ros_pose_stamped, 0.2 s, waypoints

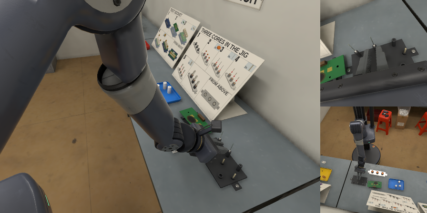R 650 -41 72, 80 -26 -55, -30 -95 0, 14. Base. Camera 288 -196 516, 46 62 -64, 82 -57 3
pose: {position: {x: 0.6495, y: -0.0414, z: 0.0718}, orientation: {x: 0.870, y: -0.133, z: 0.469, w: 0.075}}
gripper: {position: 0.0137}
base: {forward: 0.0000, left: 0.0000, turn_left: 0.000}

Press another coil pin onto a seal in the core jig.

pose: {position: {x: 0.6703, y: -0.0490, z: 0.0601}, orientation: {x: 0.870, y: -0.133, z: 0.469, w: 0.075}}
base: {forward: 0.0001, left: 0.0001, turn_left: 0.000}
